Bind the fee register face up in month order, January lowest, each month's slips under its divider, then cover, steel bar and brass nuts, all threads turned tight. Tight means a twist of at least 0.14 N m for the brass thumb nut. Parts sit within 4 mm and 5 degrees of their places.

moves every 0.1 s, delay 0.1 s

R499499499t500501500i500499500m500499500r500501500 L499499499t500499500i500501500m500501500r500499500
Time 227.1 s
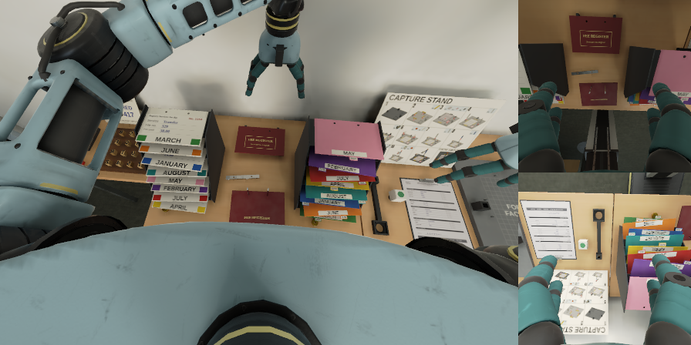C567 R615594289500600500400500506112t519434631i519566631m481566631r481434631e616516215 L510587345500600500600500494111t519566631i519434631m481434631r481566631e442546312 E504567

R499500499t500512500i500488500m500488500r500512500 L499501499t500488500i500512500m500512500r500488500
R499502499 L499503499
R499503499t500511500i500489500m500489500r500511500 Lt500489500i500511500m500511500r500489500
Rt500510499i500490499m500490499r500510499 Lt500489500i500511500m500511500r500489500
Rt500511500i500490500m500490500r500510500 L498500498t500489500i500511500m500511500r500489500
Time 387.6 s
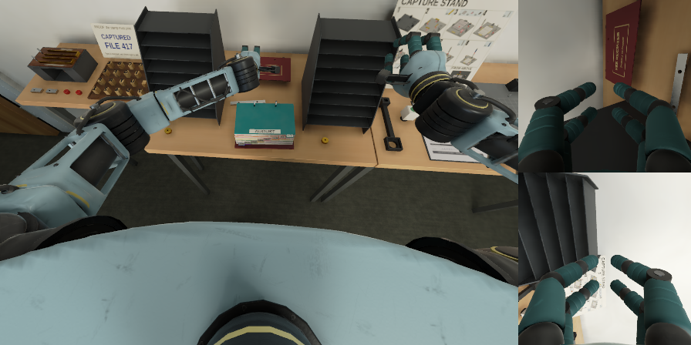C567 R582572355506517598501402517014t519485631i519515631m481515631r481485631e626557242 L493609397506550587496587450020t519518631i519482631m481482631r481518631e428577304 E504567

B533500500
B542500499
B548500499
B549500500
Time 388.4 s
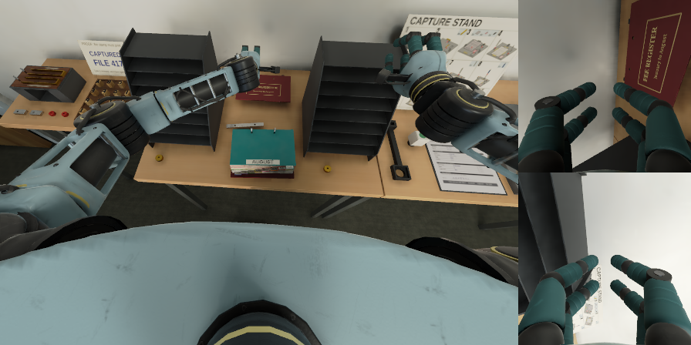C567 R581572355506518598501402518014t519485631i519515631m481515631r481485631e626557241 L493609396506550586496587450020t519518631i519482631m481482631r481518631e428577303 E504567

hold
hold
hold
hold
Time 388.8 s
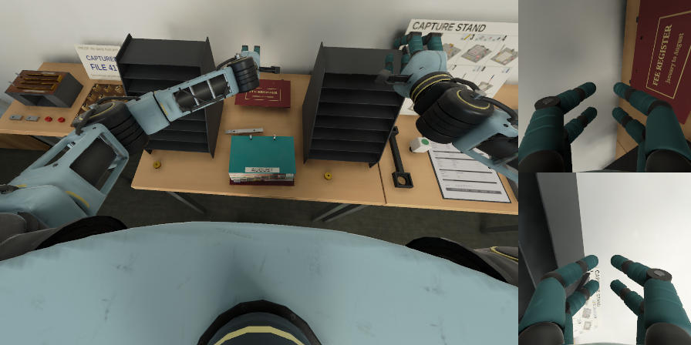C567 R581571354506517598501402517014t519485631i519515631m481515631r481485631e626556241 L493608396506550587496587450020t519518631i519482631m481482631r481518631e427577303 E504567

hold
hold
hold
hold
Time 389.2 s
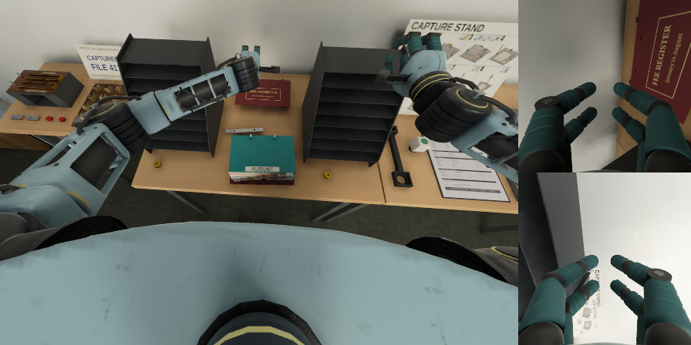C567 R582572355506518598501402518014t519485631i519515631m481515631r481485631e626557241 L493609397506550586496587450020t519518631i519482631m481482631r481518631e428577304 E504567

hold
hold
hold
L500503497498500500500
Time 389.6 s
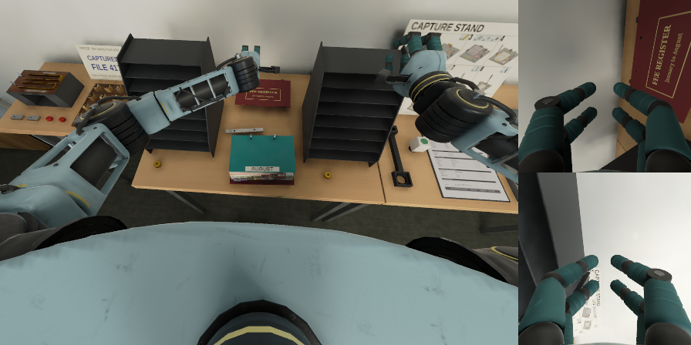C567 R582571355506517598501402517014t519485631i519515631m481515631r481485631e626557242 L493609397506550587496587450020t519518631i519482631m481482631r481518631e428577304 E504567

L502508493497500500500
L504518486494500500500
L507528480492500500500
L509538476489500500500
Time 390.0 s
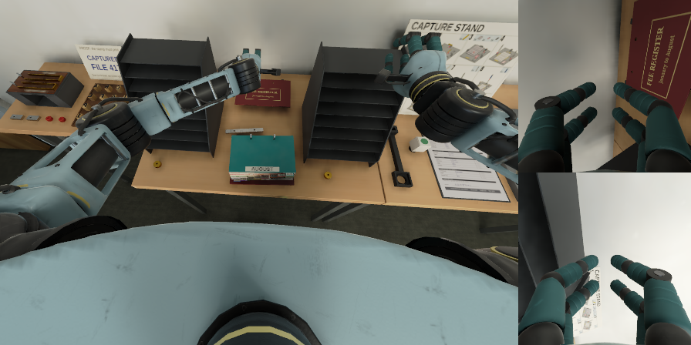C567 R582571355506517598501402517014t519485631i519515631m481515631r481485631e626557242 L494611395506553585496585448020t519518631i519482631m481482631r481518631e428578304 E504567

L512546474488500501500
L514551475488500501500e516513495
L515552478489500500500
L512550484492500500500
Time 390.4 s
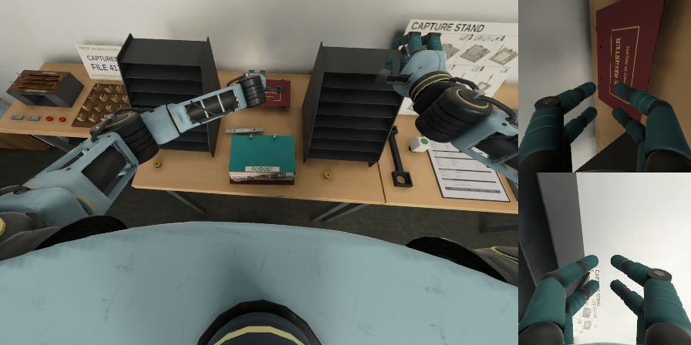C567 R582571355506517598501402517014t519485631i519515631m481515631r481485631e626557242 L498627387505563577495577437020t519518631i519482631m481482631r481518631e432583302 E504567

L509545489494500500500
L505534493
L502522496
L500511497
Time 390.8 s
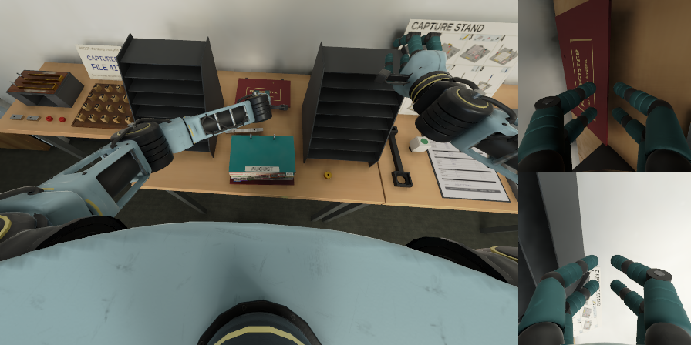C567 R581571355506517598501402517014t519485631i519515631m481515631r481485631e626557242 L502643382505569572495572431020t519518631i519482631m481482631r481518631e438587300 E504567

hold
hold
hold
L499499504501500500500
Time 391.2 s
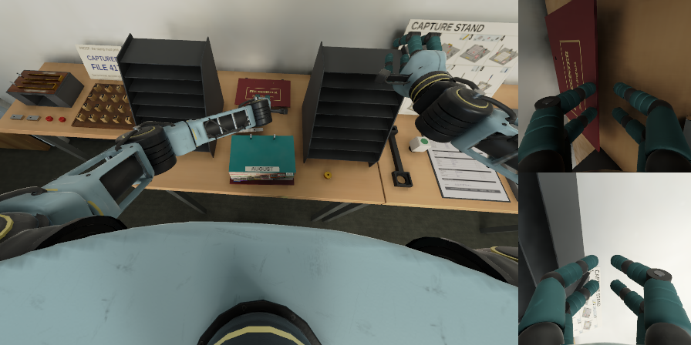C567 R581571355506517598501402517014t519485631i519515631m481515631r481485631e626557242 L502646382505570572495572431020t519518631i519482631m481482631r481518631e439588299 E504567

L499499508
L500499512502500500500
L500499514503500499500
L500499514
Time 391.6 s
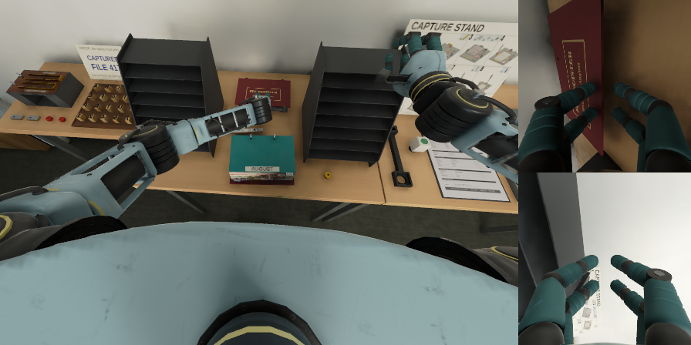C567 R581571355506517598501402517014t519485631i519515631m481515631r481485631e626557242 L503646385505569573495573432020t519518631i519482631m481482631r481518631e441588299 E504567

L499499512t500496500i500505500m500506500r500495500
L499499507501500500500
Lt500496500i500505500m500506500
Lt500496500i500505500m500506500r500495500
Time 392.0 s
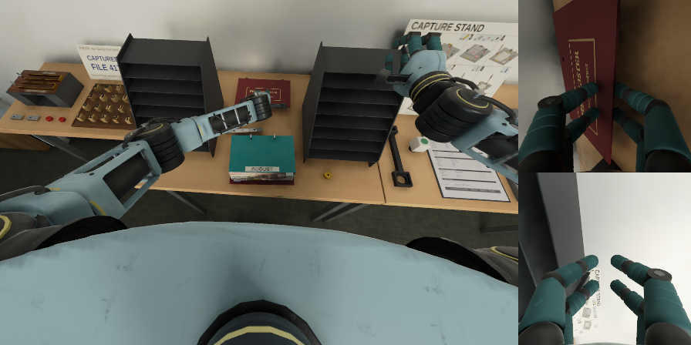C567 R581571355506517598501402517014t519485631i519515631m481515631r481485631e626557242 L503646389505567574495574433013t519515631i519485631m481486632r481514631e444587300 E504567

Lt500496500i500505500m500501499r500495500
Lt500501500i500505500m500500499r500500499
Lt500496498i500508497m500510496r500493497
Lt500487494i500521489m500524489r500480490
Lt500478489i500531480m500533480r500468481
Lt500478488i500533478m500533478r500466478
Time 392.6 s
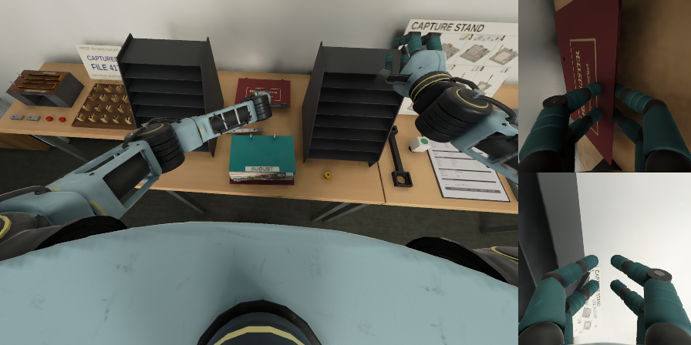C567 R581571355506517598501402517014t519485631i519515631m481515631r481485631e626557242 L503646389505567574495574433005t519512630i519490631m481490631r481512631e444587300 E504567

Lm500533478r500468479
Lr500469480
hold
hold
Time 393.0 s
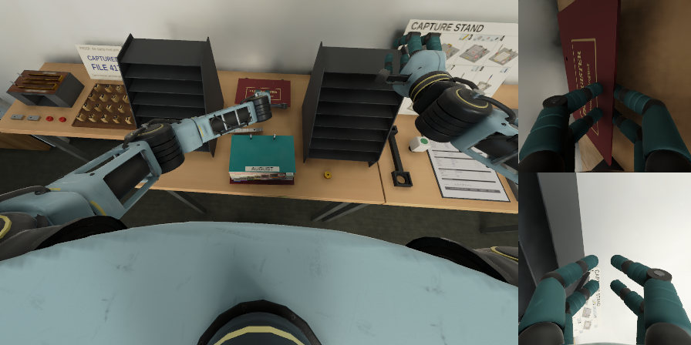C567 R581571355506517598501402517014t519485631i519515631m481515631r481485631e626557242 L503645390505565576495576435003t519510629i519490630m481490630r481509630e444587300 E504567

L499501499498501500500
L499496499499501500500
L499488499501500500500
L499476500504500499500e490493505
L499466500507500499500
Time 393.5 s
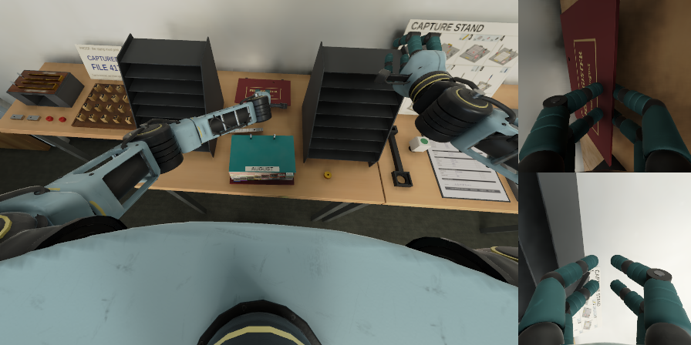C567 R581571355506517598501402517014t519485631i519515631m481515631r481485631e626557242 L503644390506564577495577436002t519509629i519491630m481491630r481509630e443587300 E504567

L499459500509500499500t500483491
L499458498510500499500
L499458487510500499500t500485493i500531479r500474483
L499461471510500500500t500487494i500531478m500533478
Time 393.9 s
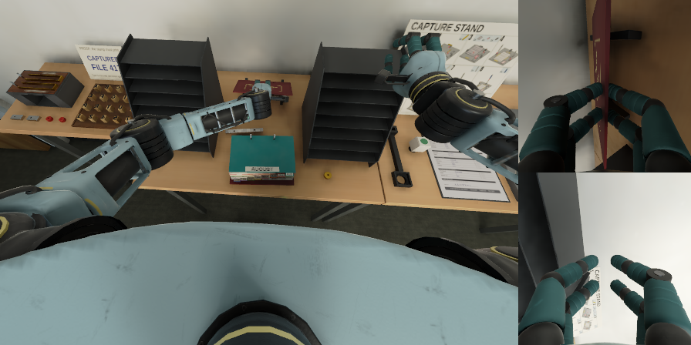C567 R581572355506517598501402517014t519485631i519515631m481515631r481485631e626557242 L503631390506556583496583444000t519506627i519492630m481492630r481506628e438585301 E504567

L498467453510499500500i500532477m500534477r500476485e473505494
L498475439511499499500e474509490
L498483432513499499500t500490496i500533476m500535475r500478487e478513486
L498488429514498499500e484516484
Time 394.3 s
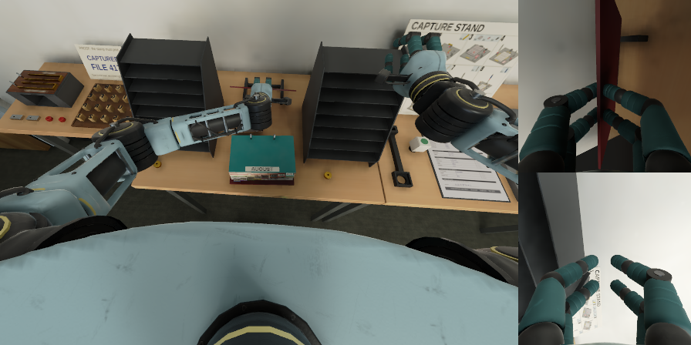C567 R581571355506517598501402517014t519485631i519515631m481515631r481485631e626557242 L503619376506546589496589454000t519504626i519491630m481491631r481504627e428586299 E504567

L498491428515498499500e489517483
L498492427516498499500e494518483
L497494427518498499500e499519482
L497496427519498499500e505521481
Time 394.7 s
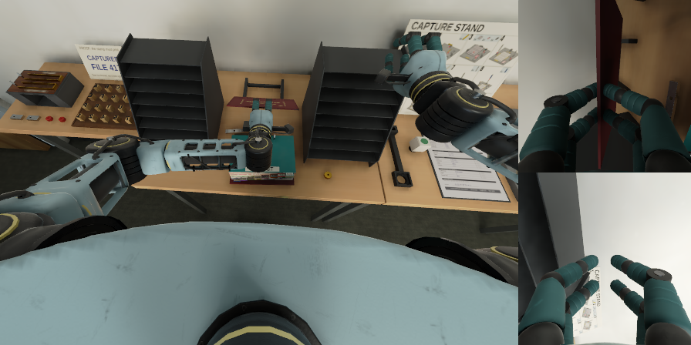C567 R582571355506517598501402517014t519485631i519515631m481515631r481485631e626557242 L502615352506530595498595470000t519504627i519491630m481491631r481504627e423592293 E504567

L498500427521498499500
L498504428521498498500i500533475m500535474e511530469
L499511433520498498500e510535457
L499516440518498499500t500490496r500479487e508535449
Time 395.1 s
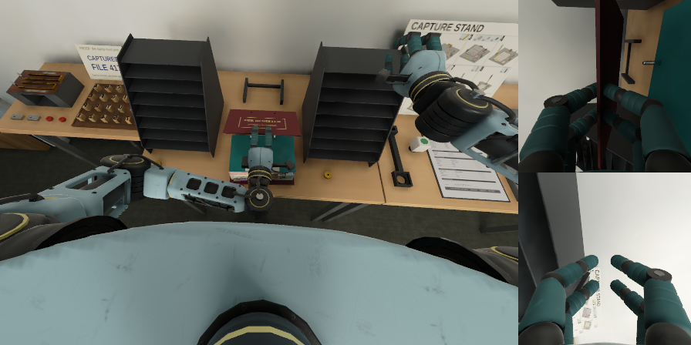C567 R582572355506517598501402517014t519485631i519515631m481515631r481485631e626557242 L501615327504508600499600492000t519504627i519491630m481491631r481504627e424599286 E504567

L499518455513498500500e505528454
L499516470e503518464
L500510486e501510479
L499505494t500491497i500534474m500535473r500479489
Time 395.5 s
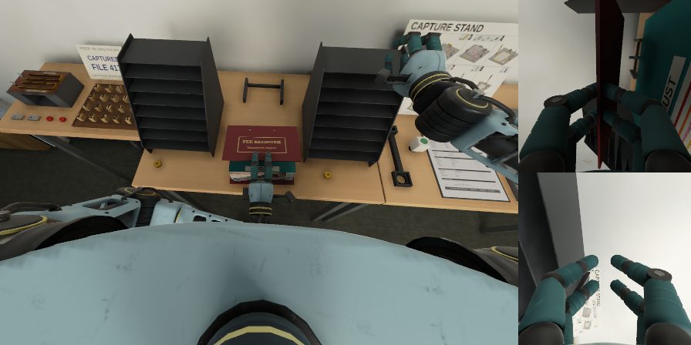C567 R582571355506517598501402517014t519485631i519515631m481515631r481485631e626557242 L501620311502492600500600508000t519504627i519491630m481491631r481504627e426610271 E504567

L499501498
hold
hold
L500503501502500499500
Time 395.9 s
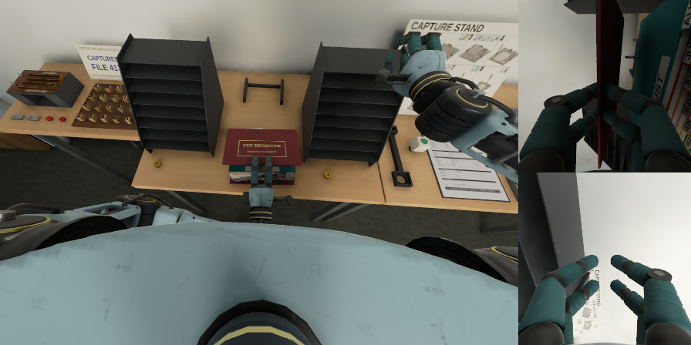C567 R582571355506517598501402517014t519485631i519515631m481515631r481485631e626557242 L501621310502492600500600508000t519505627i519492630m481492631r481505627e426611268 E504567

L500506503e501502496
L501507504501501499500e500503492
L500505502498501499500e498503491
L499504501497500499500t500491497i500534473m500536472r500480489e498502493
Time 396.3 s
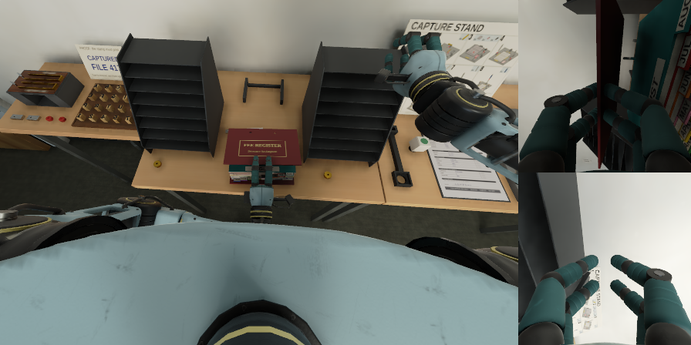C567 R582571355506517598501402517014t519485631i519515631m481515631r481485631e626557242 L502623311502490599501600510000t519505627i519492630m481492631r481505627e427611267 E504567

L499504500497500500500
L499506500498500500500
L499508499
L499506499499500500500
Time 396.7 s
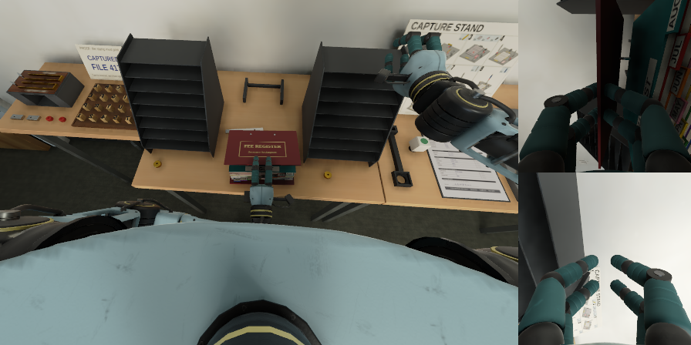C567 R582571355506517598501402517014t519485631i519515631m481515631r481485631e626557242 L502625311502494600501600506000t519505627i519492630m481492631r481505627e426612265 E504567

hold
hold
hold
L499498499498500500500t500492497i500534472m500536471r500480490
L499497500496500500500
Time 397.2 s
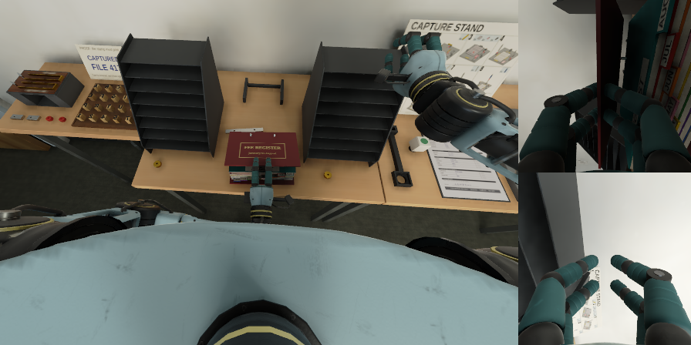C567 R582571355506517598501402517014t519485631i519515631m481515631r481485631e626557242 L502626311502495600501600505000t519505627i519492630m481492631r481505627e426612264 E504567

L499496500494500500500
L499495501493500500500
L499494501492500500500
L499495501492500500500t500494498i500528480m500529479r500485493
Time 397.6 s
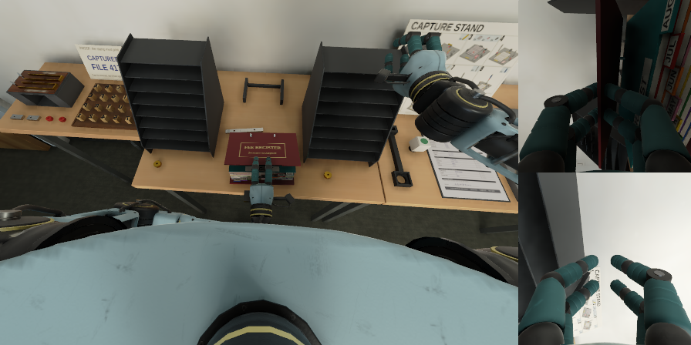C567 R582571355506517598501402517014t519485631i519515631m481515631r481485631e626557242 L502626311502501600501600499000t519505627i519492630m481492631r481505628e426612264 E504567

L499497501491500500500t500498500i500511495m500511495r500495498
L499499500490500500500t500501500i500499500m500499500r500501500
L500501499489500501500t500503500i500497500m500497500r500503500
L499503499488500501500
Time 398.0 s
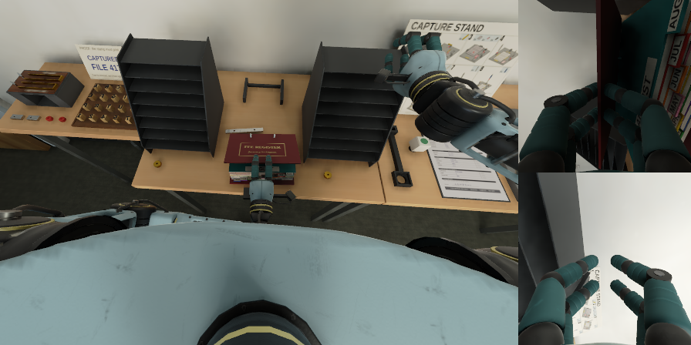C567 R582571355506517598501402517014t519485631i519515631m481515631r481485631e626557242 L502625312502512599501599488000t519506627i519490631m481490632r481506628e424612264 E504567

L499504500488500501500
L499504500488500500500e499499502
L499504500490500500500
L499502499492500500500
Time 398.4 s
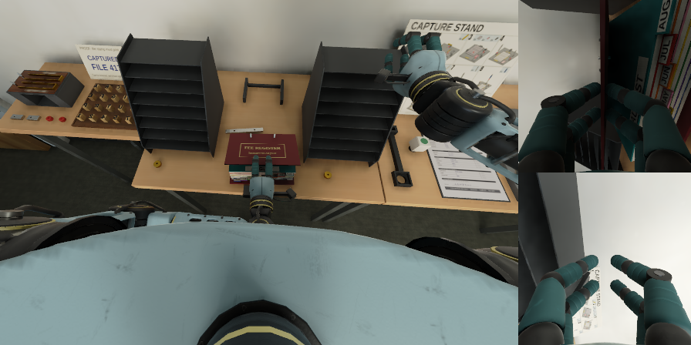C567 R582571355506517598501402517014t519485631i519515631m481515631r481485631e626557242 L502626312502527596500596473003t519508627i519488631m481489631r481508628e424612263 E504567

L499501494495500500500
L499499489
L499498482
L498497480
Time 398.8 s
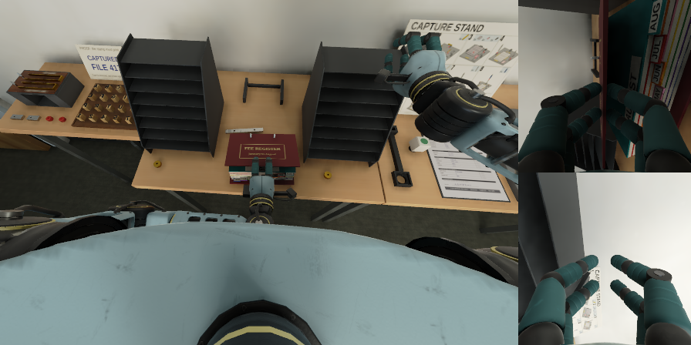C567 R582572355506517598501402517014t519485631i519515631m481515631r481485631e626557242 L502627311502534594500594466004t519508627i519488630m481489631r481508628e424612263 E504567

L493491483501500500500
L487485492503500500500
L477477509505500500500t500499500i500498500m500498500
L468473524507500500500t500503502i500497500m500497500r500503502e468484514
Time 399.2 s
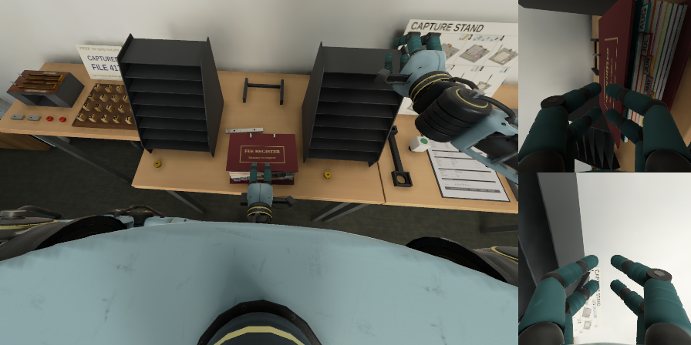C567 R582572355506517598501402517014t519485631i519515631m481515631r481485631e626557242 L500625305503533594500594467004t519508627i519488630m481488631r481509628e423612261 E504567

L461471535509500500500t500505503m500497500r500505502e460477518
L458472540509500500500t500505503r500505502e457472518
L457472542509500500500t500504502r500504502e456469514
L457473543508500500500m500499500e457467511
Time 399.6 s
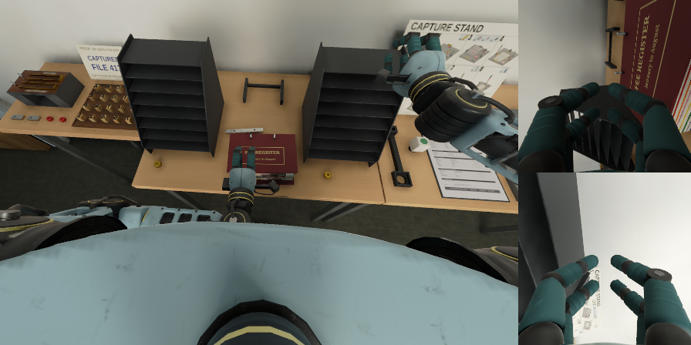C567 R582572355506517598501402517014t519485631i519515631m481515631r481485631e626557242 L488616316503525597499597475010t519512630i519486631m481486631r481512630e410605266 E504567

L457473543508500499500r500502501e459464508
L457472543507500499500
L458471542506501500500t500501500
L457470541505501500500
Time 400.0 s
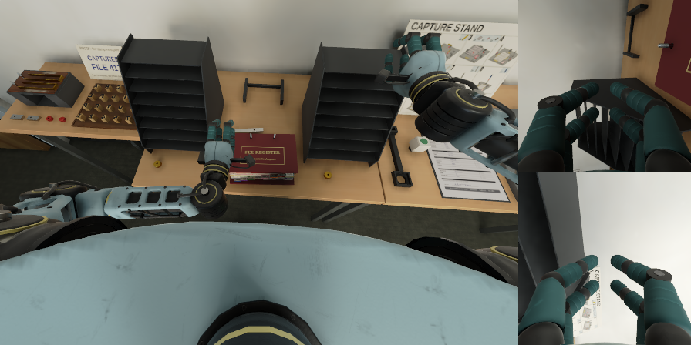C567 R582572355506517598501402517014t519485631i519515631m481515631r481485631e626557242 L474606331504516599500599484012t519514631i519486631m481485631r481515631e396593269 E504567

L457469540
L456467538
L456465536500500500500
L456463533499501500500
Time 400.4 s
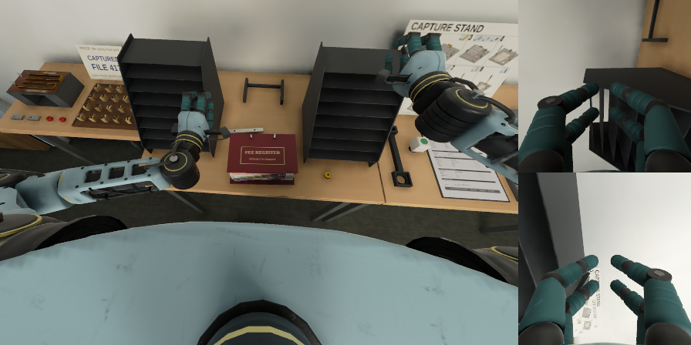C567 R582572355506517598501402517014t519485631i519515631m481515631r481485631e627557242 L459595346505512599500599488013t519515631i519486631m481485631r481515631e384578268 E504567

L456461531498501500500
L456460528497500500500
L458461525497500500500
L463464521497500500500
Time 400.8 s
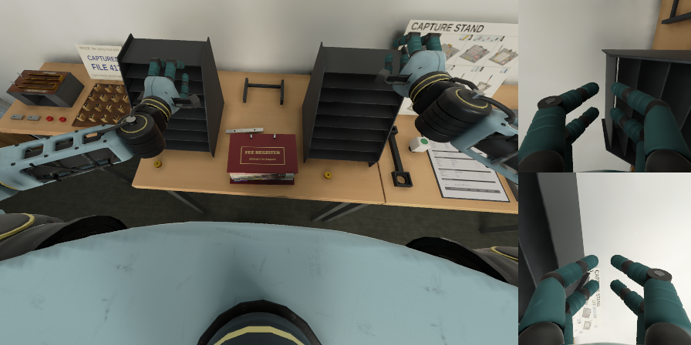C567 R582572355506517598501402517014t519485631i519515631m481515631r481485631e627557242 L444583357506514599500599486013t519515631i519485631m481485631r481515631e377562263 E504567

L471472515
L481480509
L490489505
hold
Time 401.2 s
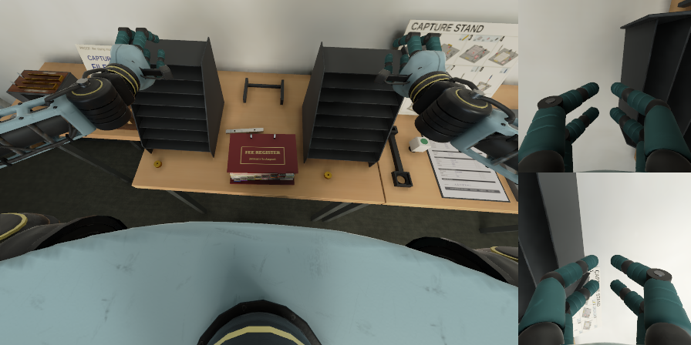C567 R582572355506517598501402517014t519485631i519515631m481515631r481485631e627557242 L433572363506517598500599483013t519515631i519485631m481485631r481515631e374553258 E504567

L499498500
hold
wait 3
L501500498
hold
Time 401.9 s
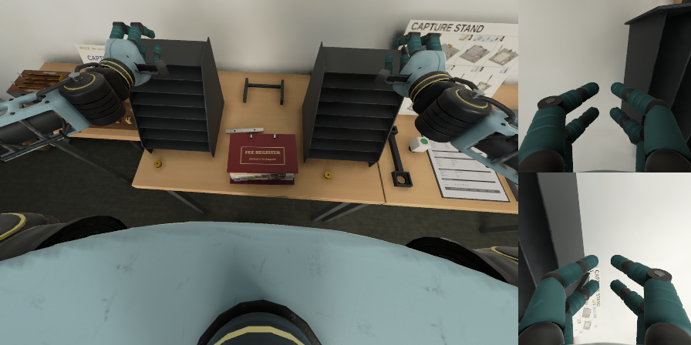C567 R582572355506517598501402517014t519485631i519515631m481515631r481485631e627557242 L432571364506517598500599483013t519515631i519485631m481485631r481515631e374552257 E504567

L501500499
L501500499
hold
hold
B500501501
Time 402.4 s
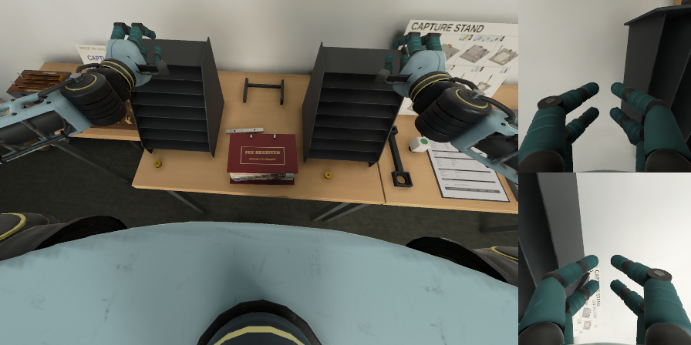C567 R582572355506517598501402517014t519485631i519515631m481515631r481485631e627557242 L432572364506517598500599483013t519515631i519485631m481485631r481515631e374553258 E504567

B502507505
B504520514
B506534524
B508546533
